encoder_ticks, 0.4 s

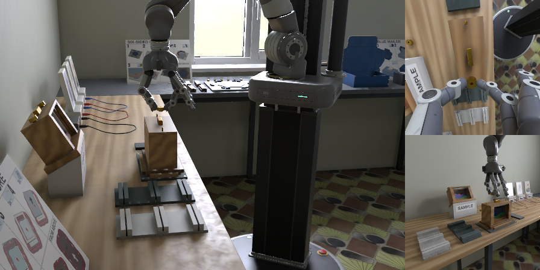R joints 48 17 3 118 -15 53 -172, 379 -322 233, -1 1 -100, -40 92 2, 19, tips 0 -25 176, 30 99 175, 0 18 178, -30 99 175. Torso joints 778. Base. Camera 1735 383 596, -88 -36 -29, -39 92 2
2592,2244,2081,3391,1874,2654,91,19,0,-25,176,30,99,175,0,18,178,-30,99,175,778,0,0,2048

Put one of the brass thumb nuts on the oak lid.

2600,2256,2146,3373,1853,2664,84,5,0,-13,172,30,99,175,0,1,171,-30,99,175,778,0,0,2048
